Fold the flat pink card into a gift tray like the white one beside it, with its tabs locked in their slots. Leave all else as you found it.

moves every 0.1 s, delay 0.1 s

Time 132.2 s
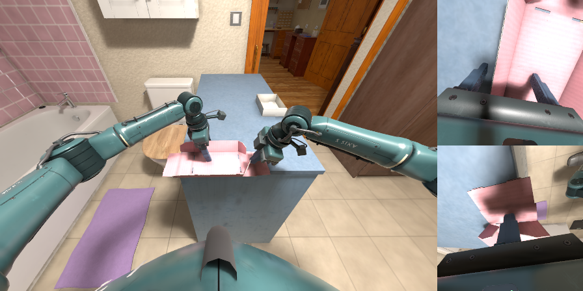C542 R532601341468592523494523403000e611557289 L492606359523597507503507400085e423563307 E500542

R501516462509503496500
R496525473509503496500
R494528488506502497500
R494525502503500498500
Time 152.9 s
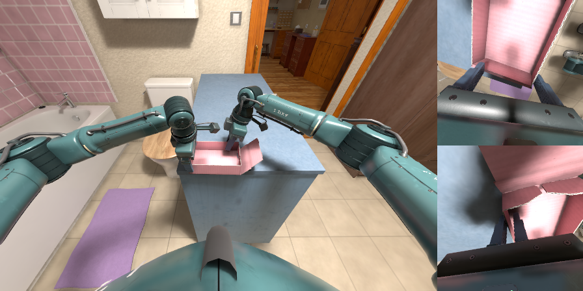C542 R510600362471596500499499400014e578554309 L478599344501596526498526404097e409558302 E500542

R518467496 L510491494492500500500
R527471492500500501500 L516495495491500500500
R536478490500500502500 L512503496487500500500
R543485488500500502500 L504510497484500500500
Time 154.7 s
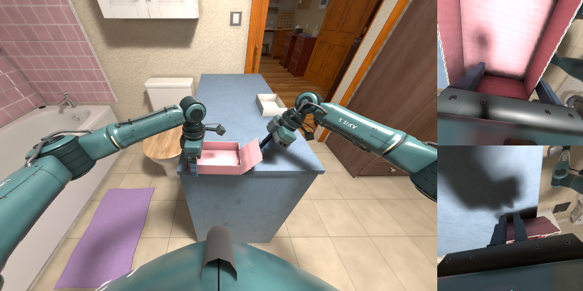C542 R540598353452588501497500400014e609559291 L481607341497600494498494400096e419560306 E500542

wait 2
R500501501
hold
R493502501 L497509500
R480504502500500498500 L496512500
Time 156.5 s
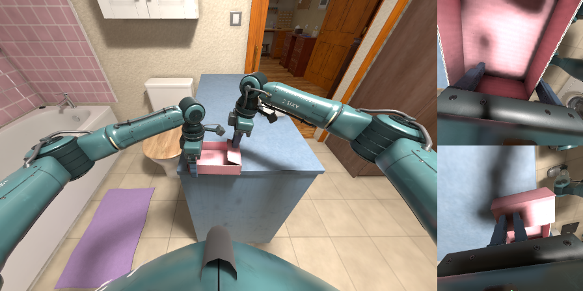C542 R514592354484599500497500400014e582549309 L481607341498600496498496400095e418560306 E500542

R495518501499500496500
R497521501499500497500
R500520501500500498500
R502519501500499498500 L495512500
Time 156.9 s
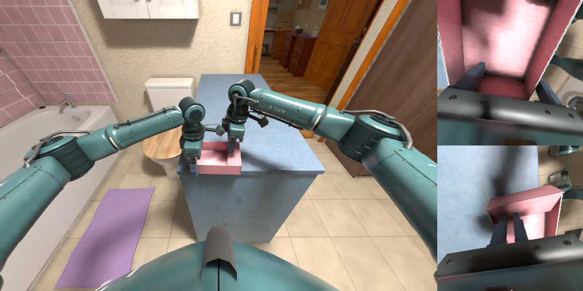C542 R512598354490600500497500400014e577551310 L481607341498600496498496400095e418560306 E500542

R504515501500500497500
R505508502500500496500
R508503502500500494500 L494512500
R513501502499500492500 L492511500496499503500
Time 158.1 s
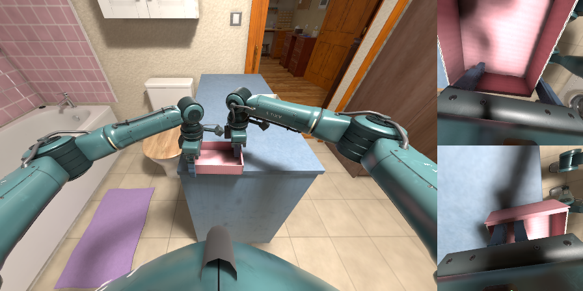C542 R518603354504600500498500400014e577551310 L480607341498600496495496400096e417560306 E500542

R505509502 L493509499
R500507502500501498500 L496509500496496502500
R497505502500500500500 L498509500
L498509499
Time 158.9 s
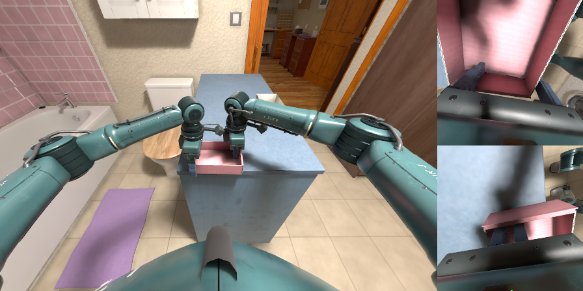C542 R517606354505600500498500400014e575552310 L480607342497600495497495400096e418560306 E500542

R494482501500500506500 L501507499
R498472501500500504500 L501507499
R500471502500500502500 L501507499
R501476501499500502500
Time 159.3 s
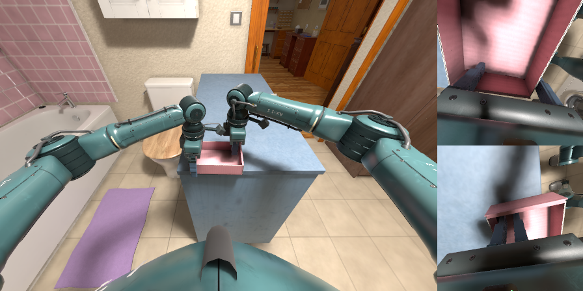C542 R516599354498600500498500400014e577549310 L481607341497600494498494400096e419560306 E500542

R508487501
R515498501
R512508501500500500500 L501506499
R505513500
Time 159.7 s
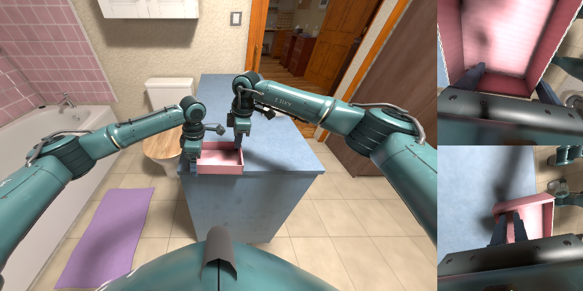C542 R519592354496600500498499400014e580547309 L481607341496600494499494400096e419560306 E500542

R502511500
R501507502 L501507500
R501507508 L501507505
R502507516 L502507512
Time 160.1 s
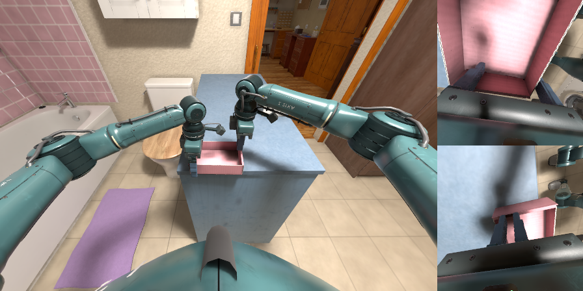C542 R520594354496600500498500400014e582548309 L481607342496600494499494400096e419560307 E500542

R502508523 L501507519
R502508526 L500507522
R501508524 L499507520
R501508520 L499507517
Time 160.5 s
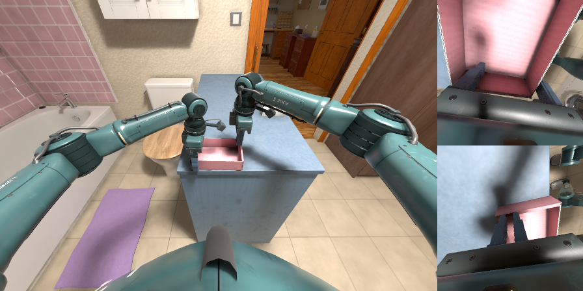C542 R520594362496600500498500400013e576547311 L482607348497600494498494400095e423559308 E500542

R501508513 L499507510
hold
L499507502
hold
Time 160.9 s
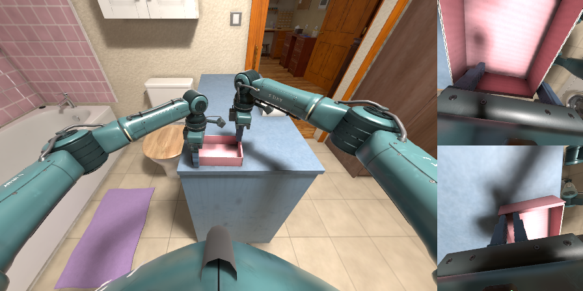C542 R520594367496600500498500400013e572546311 L482607352497600494498494400095e426558309 E500542

R502506503500500500540 L499505501498500500500
R503497503500500500540 L502496501498500497500
R506487503500501500540 L504483501498500493500
R516476499500502506540 L503465501499500491500
R525471496500502510540 L500454499499500492500e490482500
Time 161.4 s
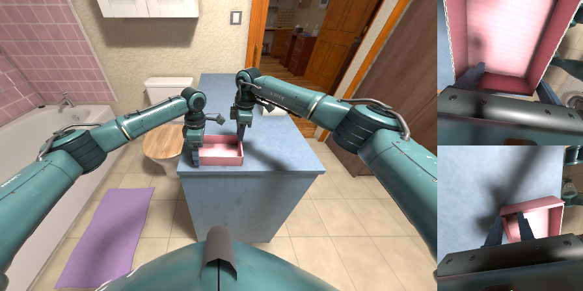C542 R522592367496600500497499400033e573545310 L483603352502600492497492400096e424557308 E500542

R525474495500502508540 L498457498500500495500e491479501
R518478493500501503540 L494465497e491479500
R513480490500500499540 L489470494501500500500e487478498
R511482487500500498540 L485473491502500501500e481475495
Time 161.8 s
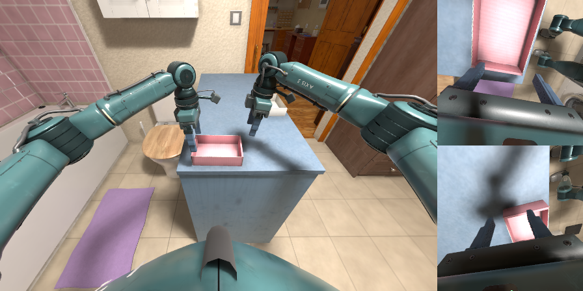C542 R531581364486599500495499400069e586542307 L481585351510599492497493400096e420549308 E500542

R509485483499500496532 L481477488503501503500e478477493
R507486481499500495500 L477481486503501504500
R504489478500500492500 L473486484503501505500e474479487
R503492478500500491500e505487497 L473491483504501506500
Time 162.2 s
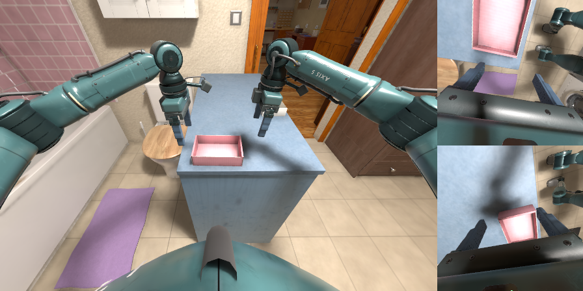C542 R535573357491600500495500400105e591539305 L473575346506600497496497400096e411540305 E500542

R501496485499500494500e501488499 L482496489502501505500
hold
L500501501
L501500500500500500500
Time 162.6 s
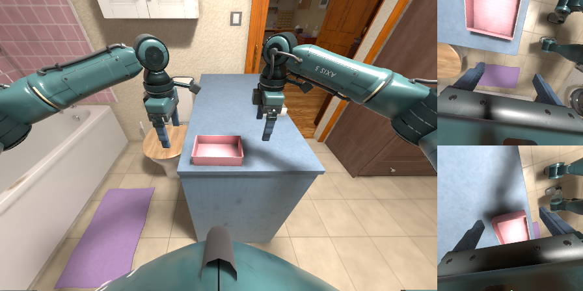C542 R536571351500600500495500400110e592535304 L466573342500600500495500400096e405535302 E500542

hold
R500500500
hold
hold
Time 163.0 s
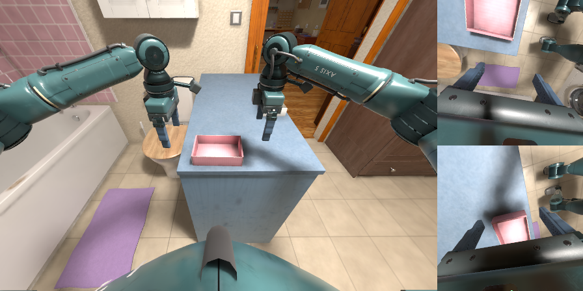C542 R536571351500600499495499400110e592535304 L466573341500600500495500400096e405535302 E500542

R500500499
hold
hold
hold
hold
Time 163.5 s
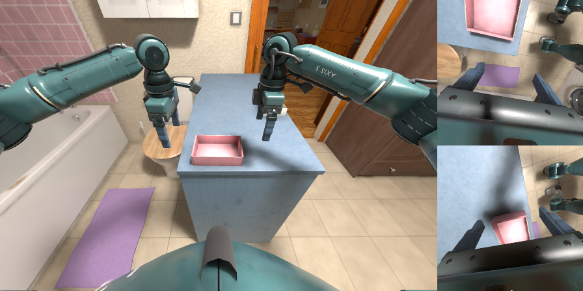C542 R536571351500600499495499400110e592535304 L466573341500600500495500400096e405535302 E500542

hold
hold
hold
hold
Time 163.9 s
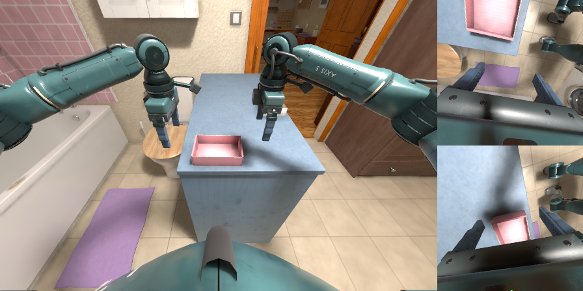C542 R536571351500600499495499400110e592535304 L466573341500600500495500400096e405535302 E500542

done
